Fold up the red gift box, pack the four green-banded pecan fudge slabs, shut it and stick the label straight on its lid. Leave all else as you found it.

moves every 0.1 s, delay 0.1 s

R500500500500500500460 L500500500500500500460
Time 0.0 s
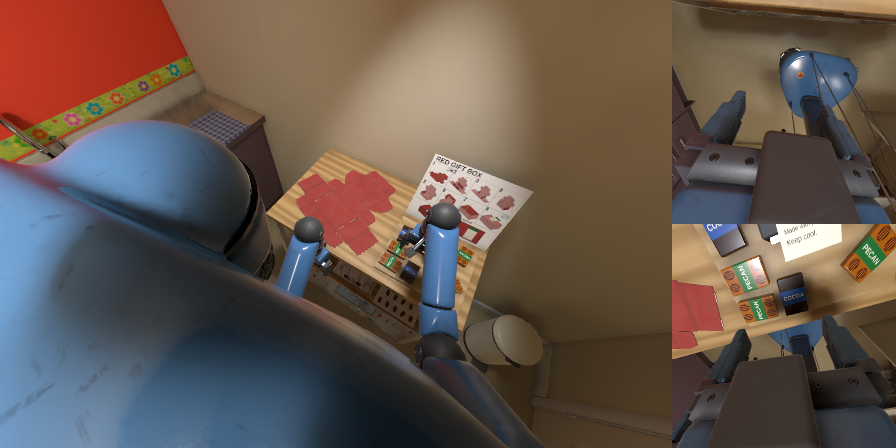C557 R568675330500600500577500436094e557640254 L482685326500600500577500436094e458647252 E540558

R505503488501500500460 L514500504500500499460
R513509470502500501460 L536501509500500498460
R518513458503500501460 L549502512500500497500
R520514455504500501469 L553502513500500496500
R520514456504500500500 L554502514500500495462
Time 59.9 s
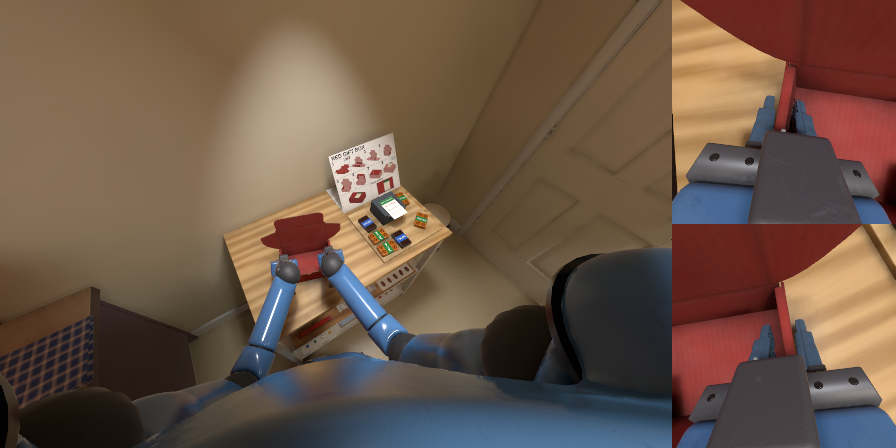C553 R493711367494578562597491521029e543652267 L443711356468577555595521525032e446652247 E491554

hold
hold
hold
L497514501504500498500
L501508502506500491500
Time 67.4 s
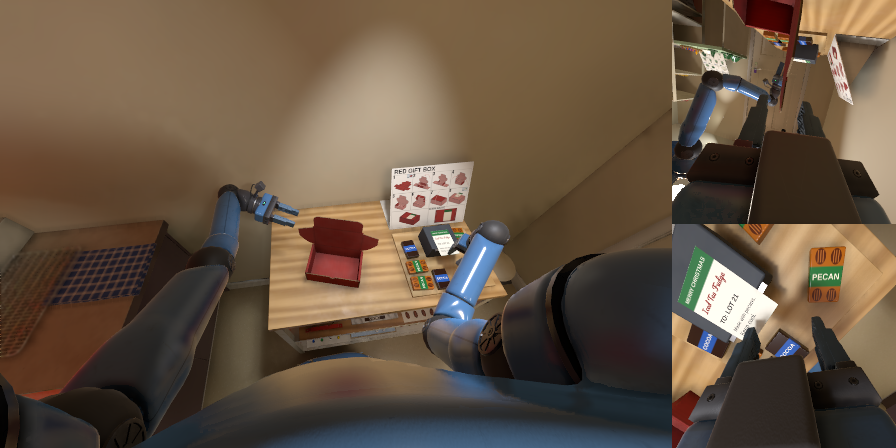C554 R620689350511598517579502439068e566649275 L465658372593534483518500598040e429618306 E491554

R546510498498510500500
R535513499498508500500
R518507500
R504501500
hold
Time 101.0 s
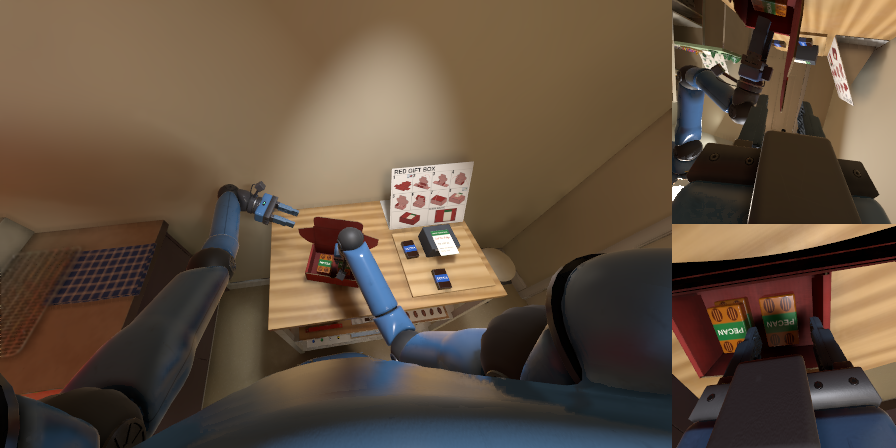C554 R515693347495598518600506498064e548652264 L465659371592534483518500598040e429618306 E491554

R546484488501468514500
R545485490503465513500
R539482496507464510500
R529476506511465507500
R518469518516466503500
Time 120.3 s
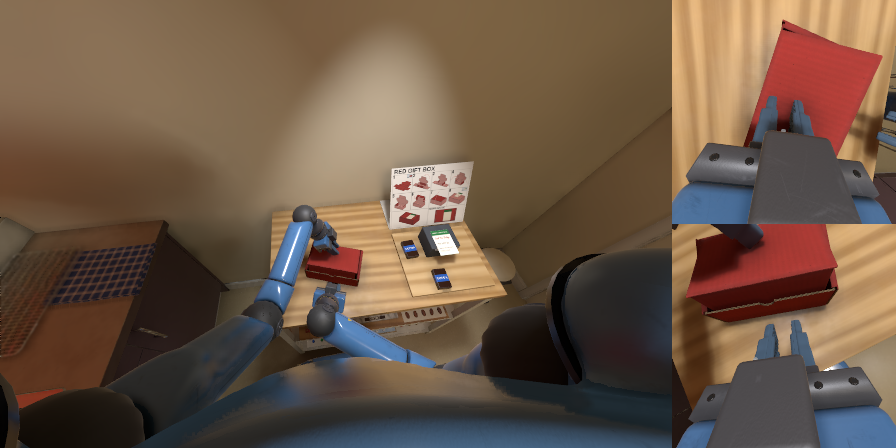C553 R499692321513574566598500481020e564652250 L500691359542591499498500400020e456640282 E491554

R500500501
hold
hold
hold
R514516494484500503510 L500506498
R528530487469501506500 L499509497
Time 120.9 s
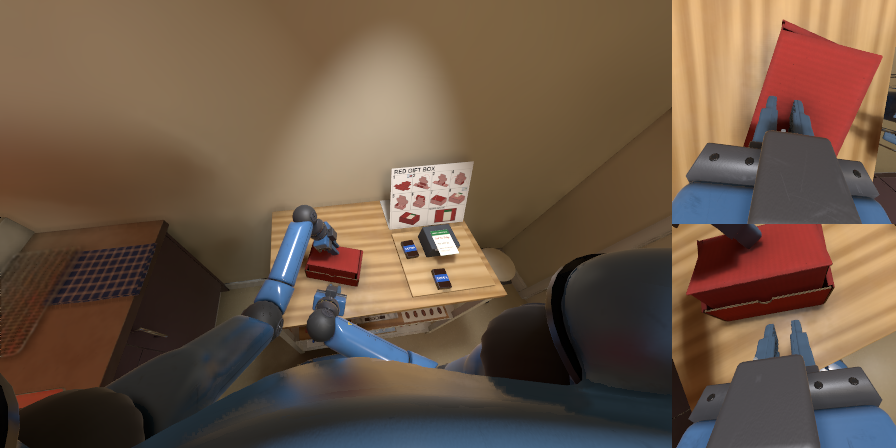C553 R499692321513574566598500481020e564652249 L500691358542591499498500400020e456640282 E491554

R533527487468503510500 L499510496
R534519490472506513500 L499510495
R532513495478509516500 L499510495
R529507501484511518500 L499508495
R528503506487513519500 L499507496
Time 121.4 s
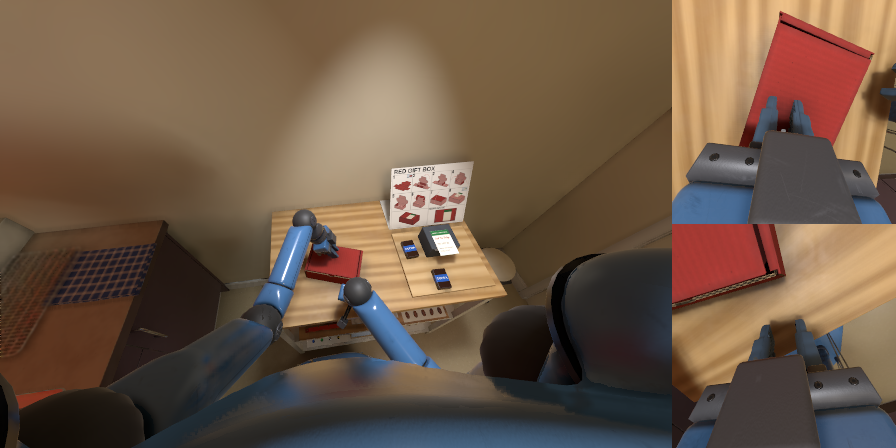C554 R516704315497598519596508472030e563650238 L500696357542591499498500400020e456641279 E491554

R528500513492514520500 L499507496
R529497522497515521500
R531493527500515521500 L499504497
R534491531504514521500 L499497497
R538488533507514519500 L496486500
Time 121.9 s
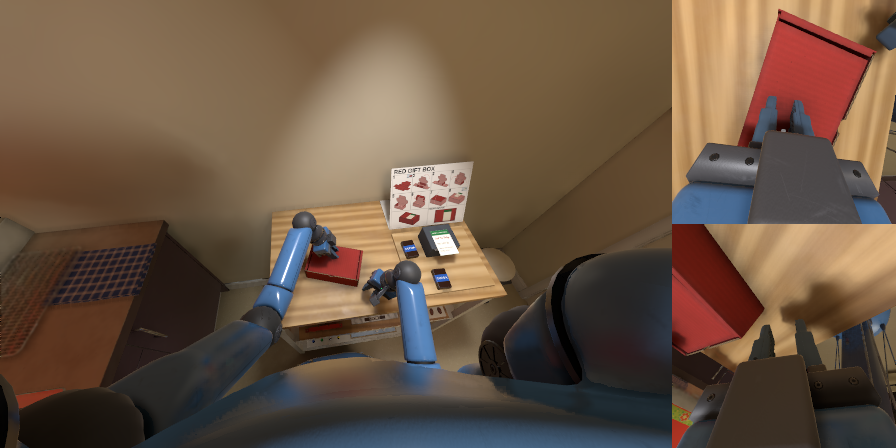C553 R532703324461591511575539447030e550651238 L500696357542591501498501400020e455642279 E491554

R542486532510513517500 L485470511
R544486530512511516500 L473462519
R545485527513510514500 L464465522
R546484524513510512500 L464474519
R548483521514510511500 L478486510
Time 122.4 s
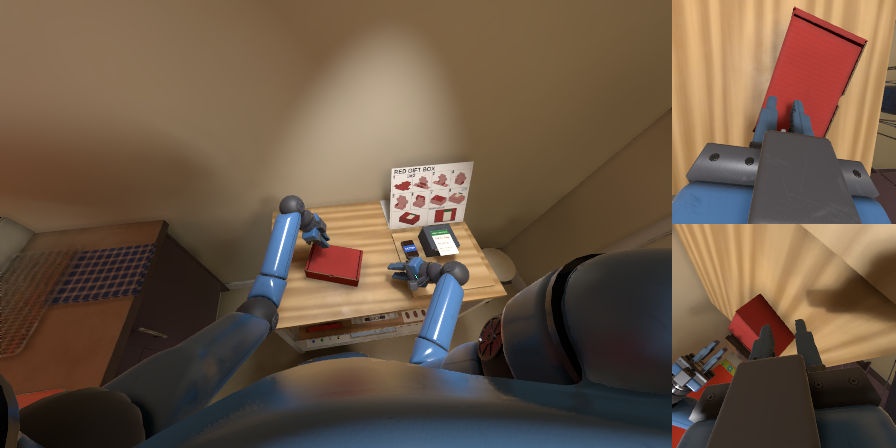C553 R555696341439569538544570444030e549653251 L489682363542591499498500400020e452639285 E491554

R549482517515509510500
R551482513516509509500
R552481509516510509500
R552480505517510508500
R552480502517510507500
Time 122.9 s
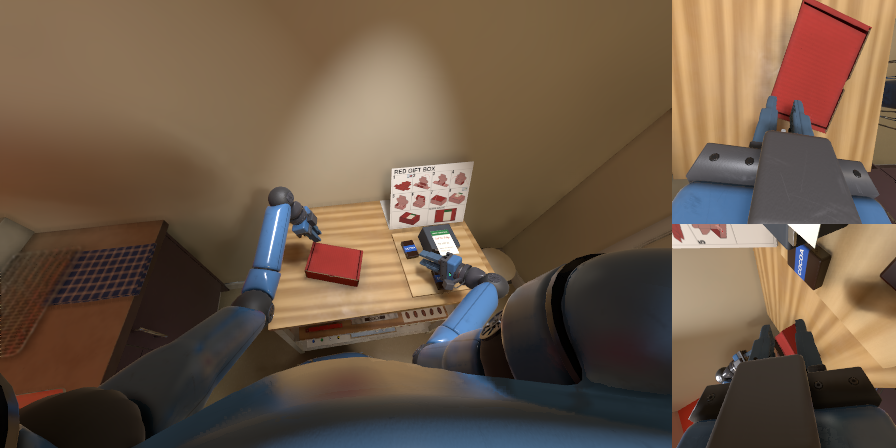C554 R583686350437541566519591462030e559652261 L483678365542591499498500400020e450637287 E491554

R551480498517510506500
R551480493517511506500
R551480489518512506500
R544487490516511504500
R521510500508506502500
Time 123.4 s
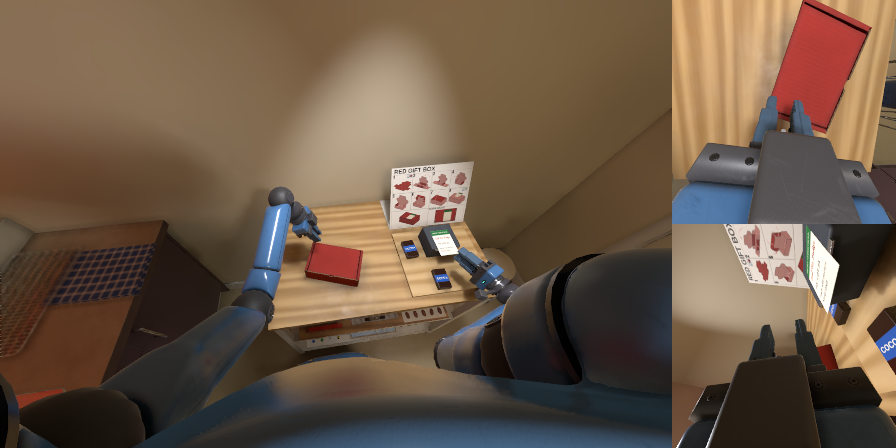C554 R612675347449507586502600493030e572650264 L483679365542591499498500400020e450637287 E491554

R500526509
R494520508500500500500
hold
hold
hold
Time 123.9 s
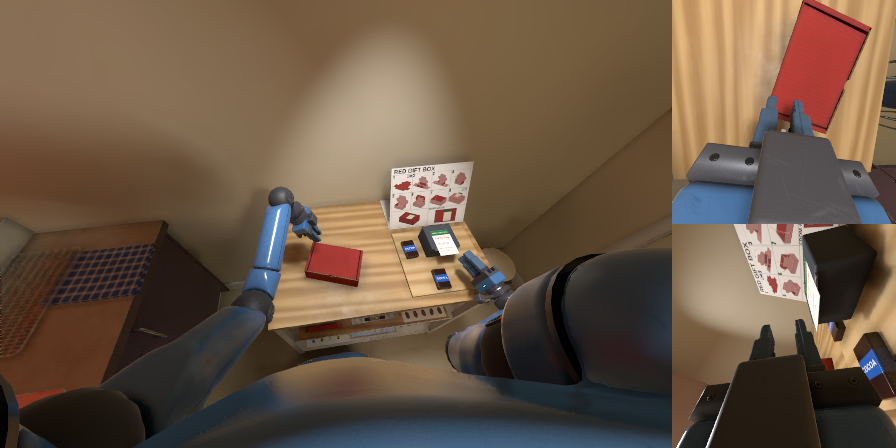C554 R616681349454500589500600500030e577648266 L483679365542591499498500400020e450637287 E491554

hold
R498518503
R497537508
R496533510500499500500
R495518510
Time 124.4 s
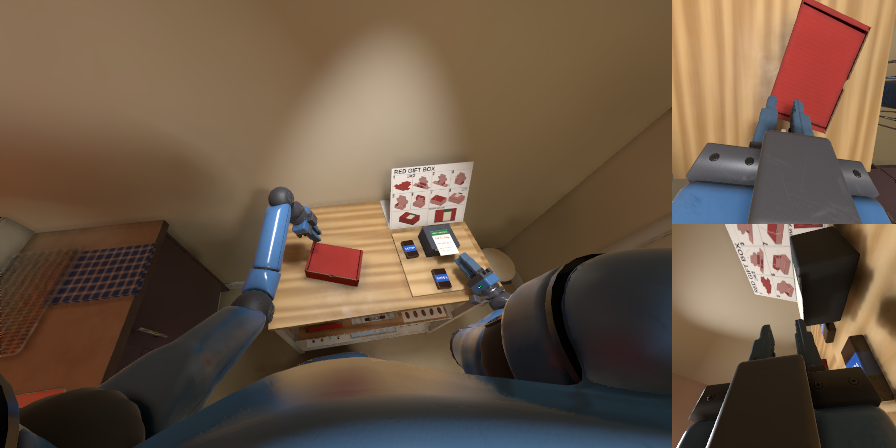C553 R616689351454499589500600501030e582646270 L483678365542591499498500400020e451637287 E491554

R493507512
R491501516
R491499515
R494499511
R497500506
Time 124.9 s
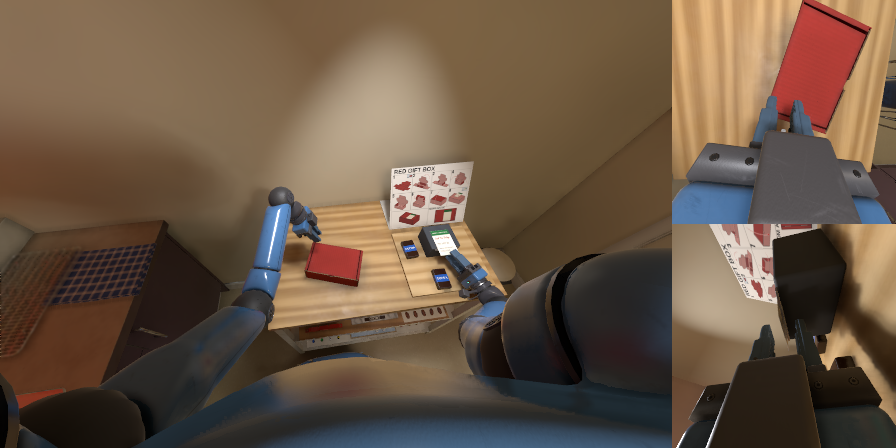C554 R611694358453500588500600500030e585644275 L483678365542591499498500400020e451637287 E491554

hold
hold
hold
hold
hold
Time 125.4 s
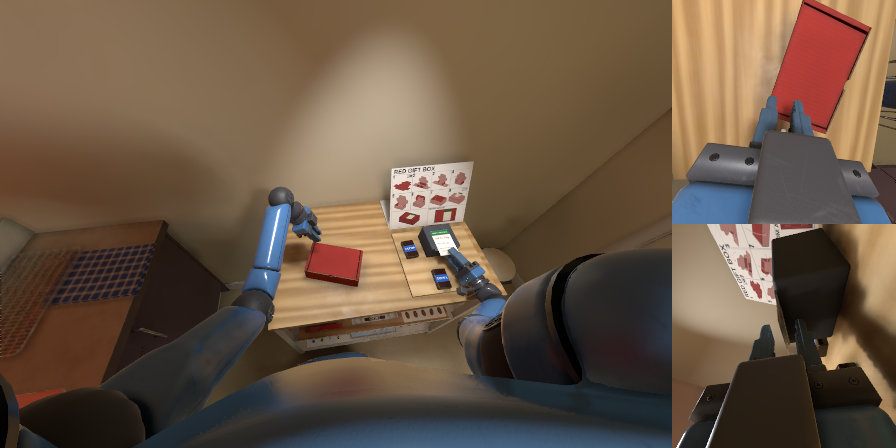C554 R611694359453500588500600500030e585644275 L483678365542591499498500400020e450637287 E491554

hold
R499500500
hold
hold
R500499500500500500470
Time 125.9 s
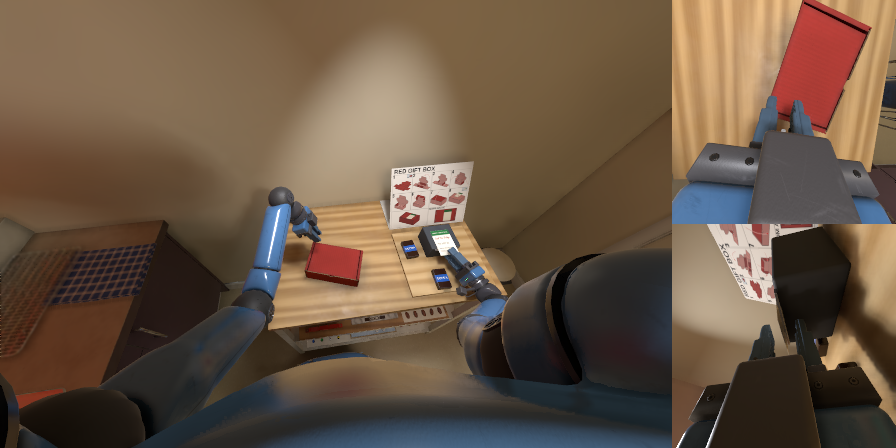C554 R610694359453500588500600500030e585644275 L483678365542591499498500400020e450637287 E491554

hold
hold
hold
hold
hold
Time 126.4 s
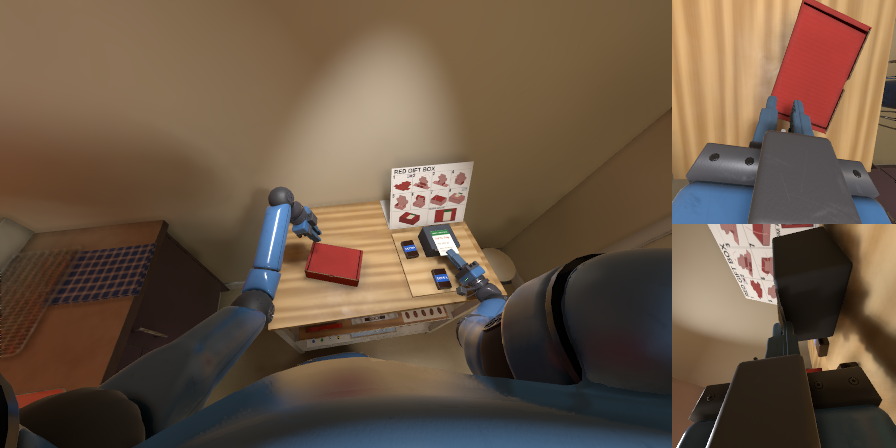C554 R611694359453500588500600500000e585644275 L483678365542591499498500400020e450637287 E491554

hold
R500499500
R500497500
R500494500
R500491500
R500487500
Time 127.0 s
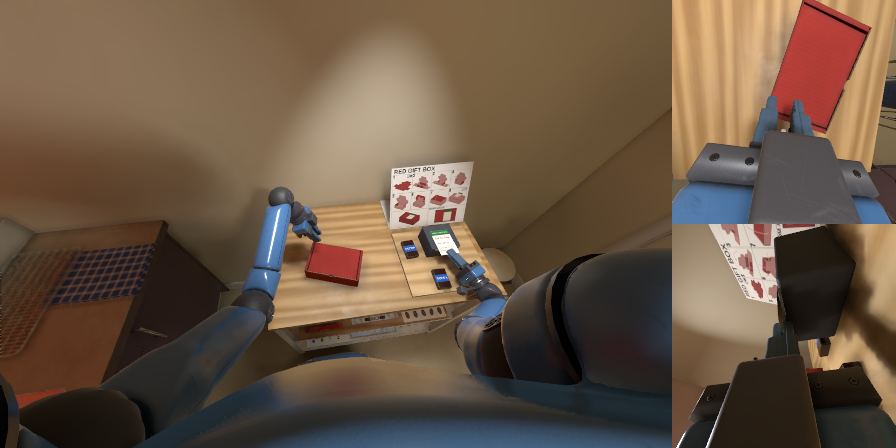C554 R610692359453500588500600500000e583645274 L483679365542591499498500400020e450637287 E491554

R500482499
R500475499
R500470499
R500477500
R500490500
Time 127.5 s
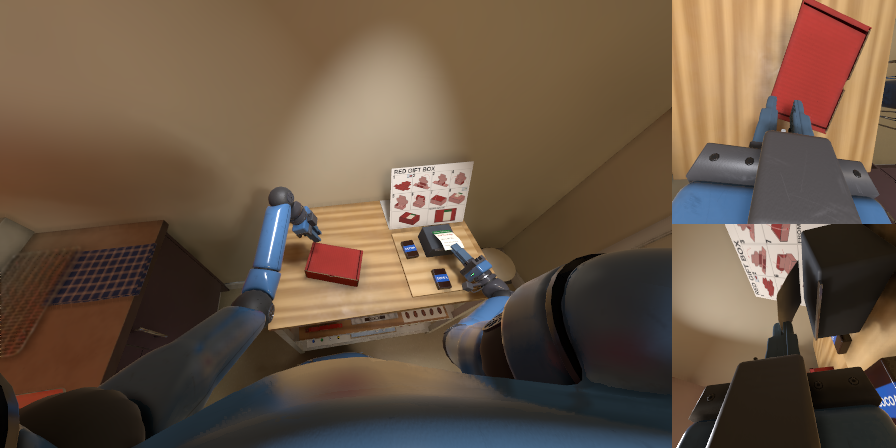C554 R610681359453500588500600500000e576648270 L483678365542591499498500400020e450637287 E491554

hold
R500500500
hold
R489498510499504498500
R473495524498509494500
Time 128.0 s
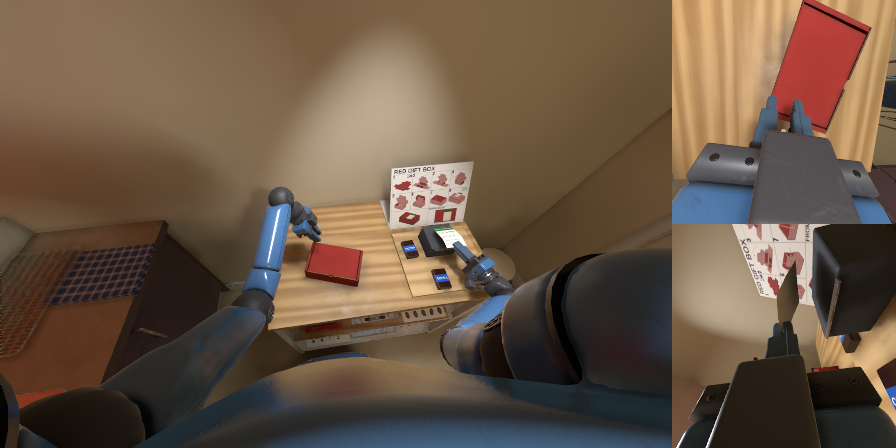C554 R610679359453500588500600500000e575648269 L483679365542591499498500400020e450637287 E491554

R462491528498513493500
R459488526498515495500
R457487521498515498500
R456487516499515500500
R455489509500514501500
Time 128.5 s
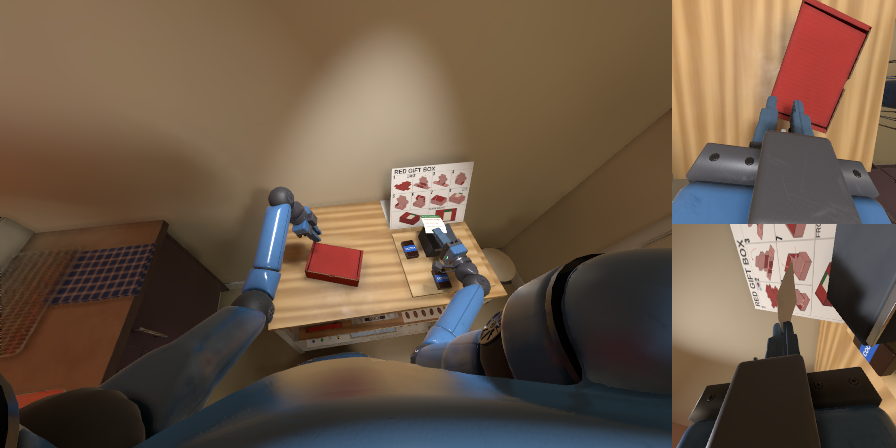C554 R592674373474508596508599494000e555652258 L483679365542591499498500400020e451637287 E491554

R454492502500513503500
R453495495500512504500
R451499490499509504500
R451503486499506504500
R453505484499504503500
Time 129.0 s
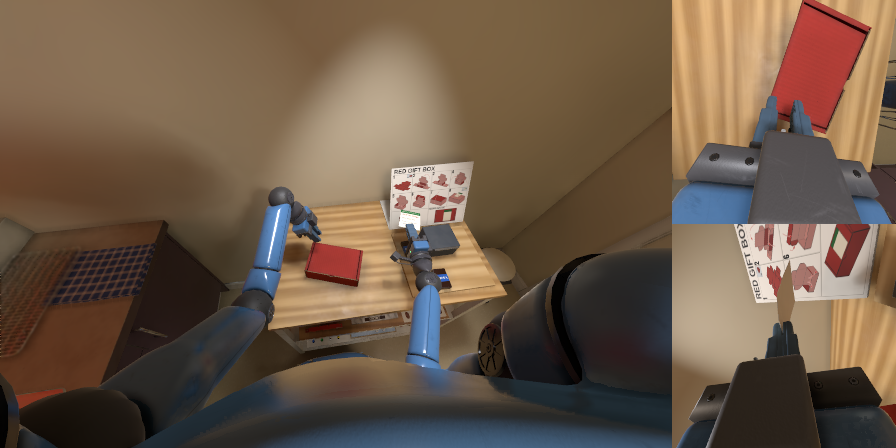C554 R566671373497509600502600491000e547651239 L483678365542591499498500400020e450637287 E491554

R454507482499502502500
R454508481499500502500
R454509480499498502500
R454509479499497501500
R453509478500496500500
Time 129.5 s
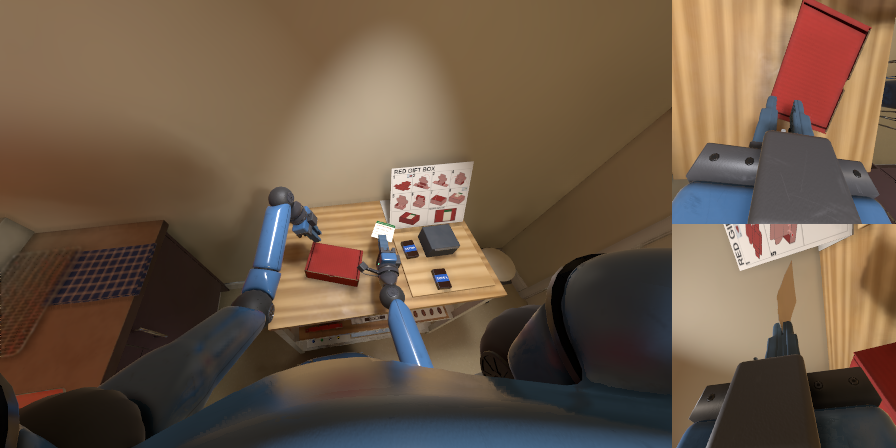C554 R537676362499511599497599489000e560648229 L483678365542591499498500400020e450637287 E491554

R453509477500495500500
R454509476500494500500
R455509475501493500500
R455508475502493500500
R455507474502493500500
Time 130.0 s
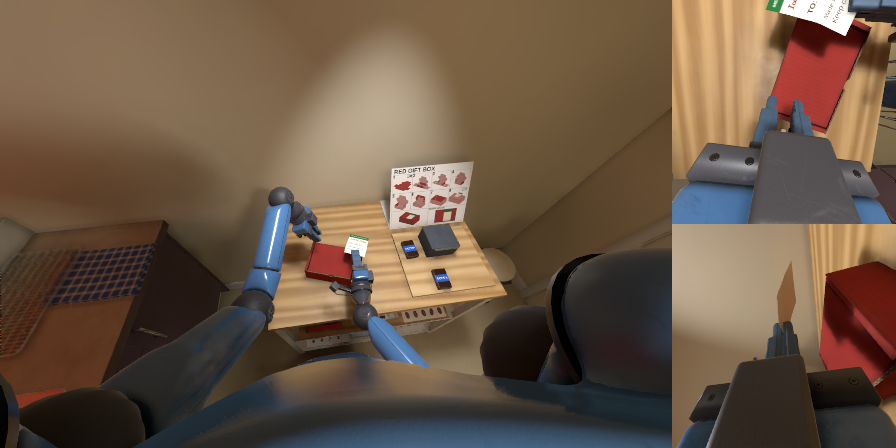C554 R515680350491511599498599489000e569648234 L483678365542591499498500400020e450637287 E491554

R468505481502495500500
R487502493
hold
hold
hold
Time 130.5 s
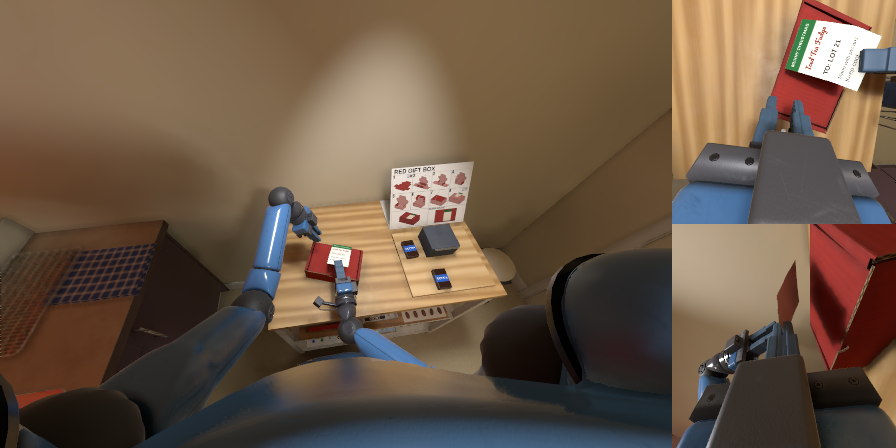C554 R502682342484508598499600492000e572649240 L483679365542591499498500400020e451637287 E491554

hold
R499505500499500500500 L500500500500500500480
R499511500
R499513499499500500500
R499513499498500500500 L502500500
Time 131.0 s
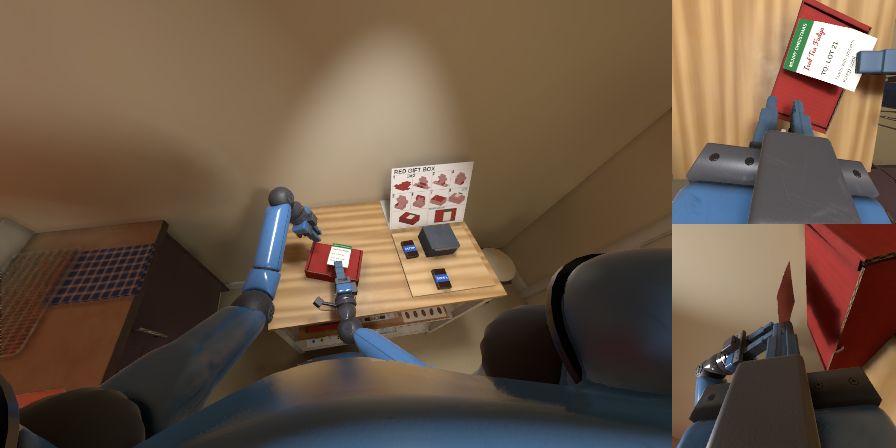C554 R502685342484509598498600491000e571649241 L483679365542591499498500400020e450637287 E491554

R499510499494500501500 L515503497
R499507499491500502500 L529507493
R500506498490500502500 L535509491
R501506498490500502500 L535510491
R500506498490500502500 L534512492
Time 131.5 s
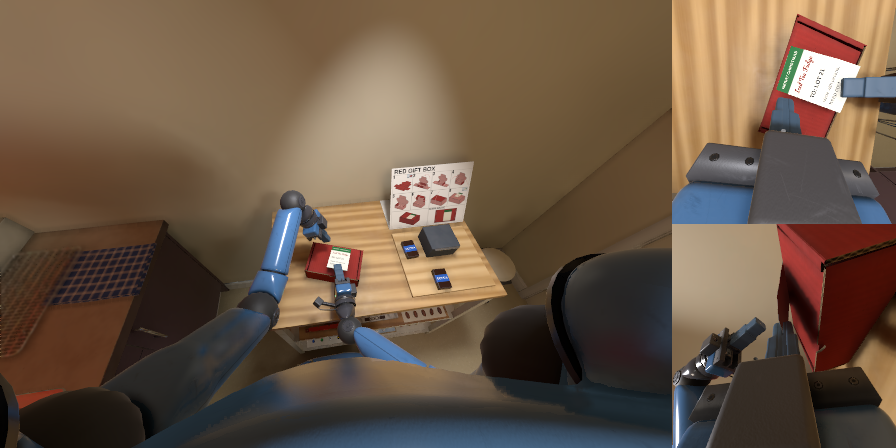C554 R501690341484520597496598479000e571649241 L494681363542591499498500400000e455638286 E491554

R499506498490500502500 L530515493
L519524496
R500501499498500501500 L509530498
L503524499
R500500500 L500513500
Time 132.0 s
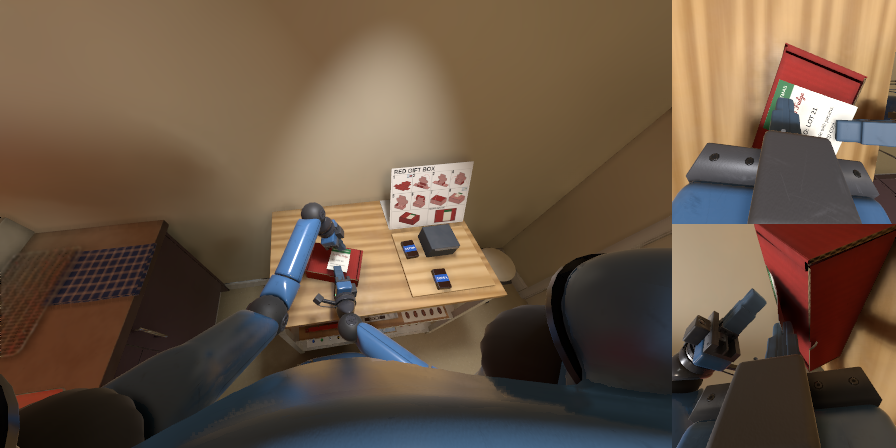C554 R501692341483532593493594467000e571649240 L507693360542591499498499400000e459638284 E491554

L500507500
L500505500
L500505499
R500500500500500500500
hold
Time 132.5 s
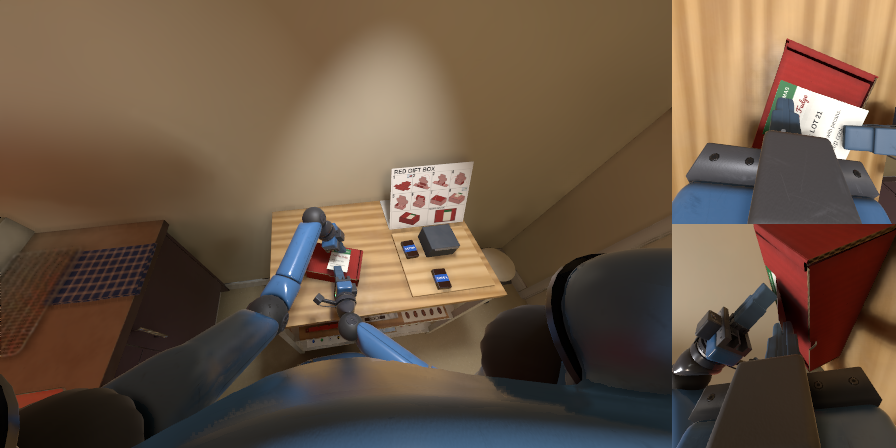C553 R501693341483532593493594467000e571649240 L507696361542591499498500400000e459638285 E491554

hold
hold
R500499500500500500514
hold
hold
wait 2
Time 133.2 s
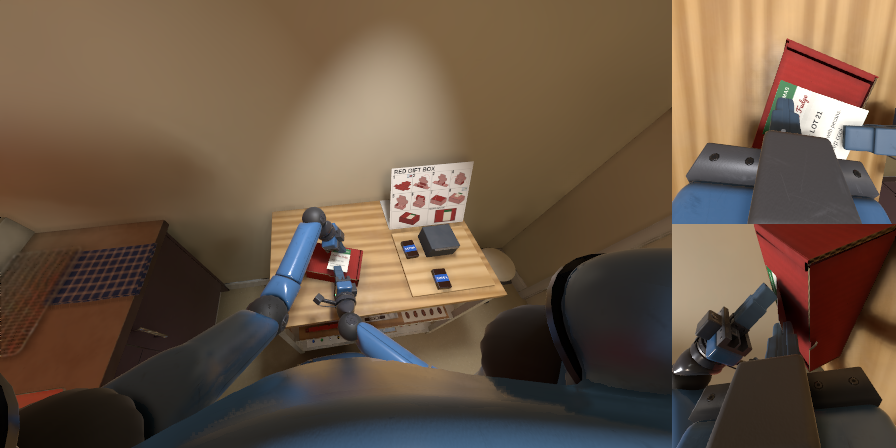C553 R501692341483532593494594467009e571649240 L507696360542591499498500400000e459638285 E491554

hold
hold
R500498501
R500496501
R500497498
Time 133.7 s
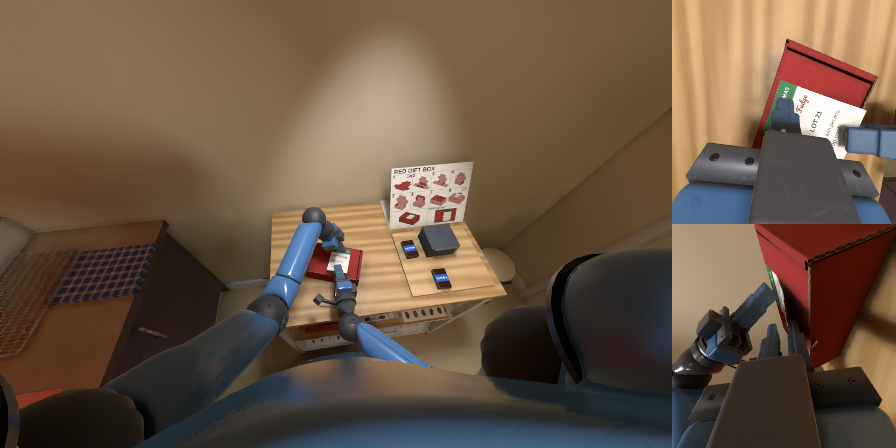C553 R501692341483532593494594467014e572649240 L507696361542591500498500400000e459638285 E491554

R499498494
R498498487
R496498480
R495498476
R495497477 L500504499
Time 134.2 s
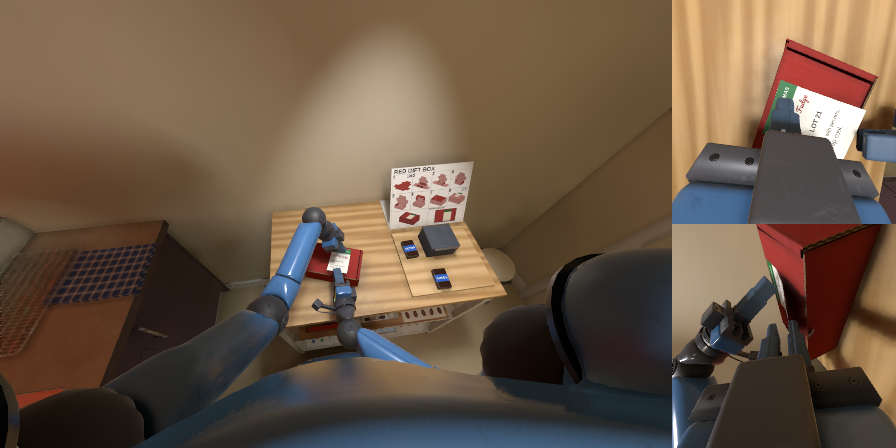C553 R500690335483532593494594467014e576648241 L507696361542591500498500400000e459638285 E491554

R497498486 L499497495
L498492488
L496492480
L495499474
L496507482
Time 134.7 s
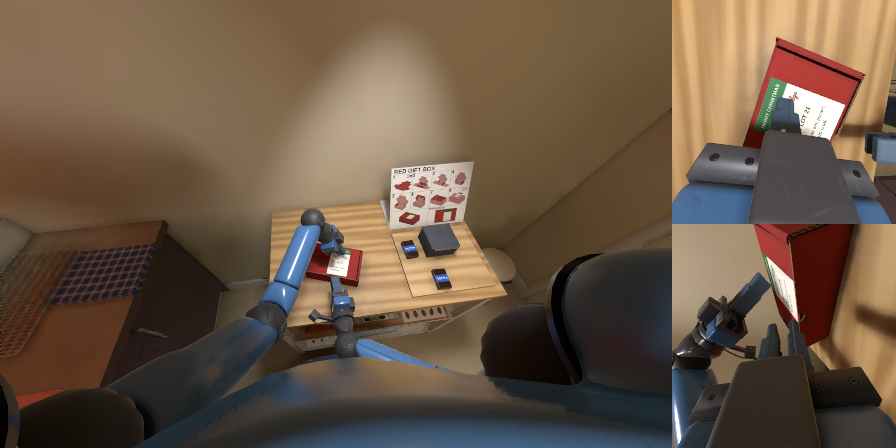C554 R499690328483532593493594466014e579648243 L506694355542591499498500400000e458641279 E491554

L499512493
L500509500
L500504500
L499498496
L498492490
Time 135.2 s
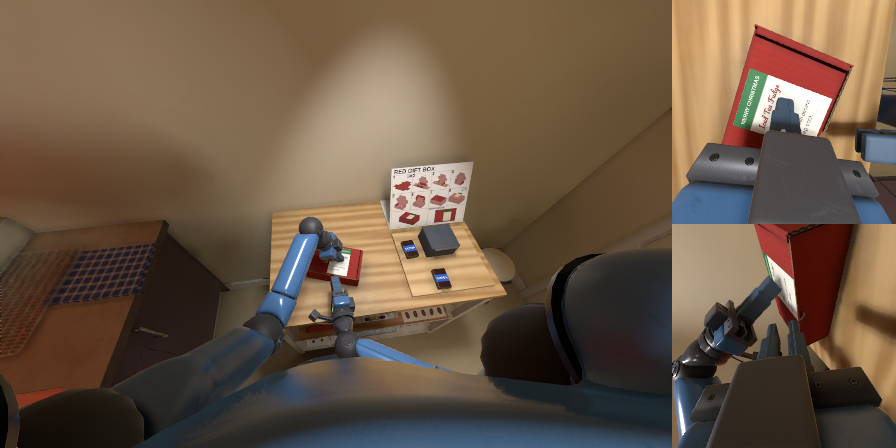C553 R499690328483532593494594467014e579648244 L505696351542591499498500400000e457644274 E491554

L497492481
L495499474
L496507481
L499511493
L500509500
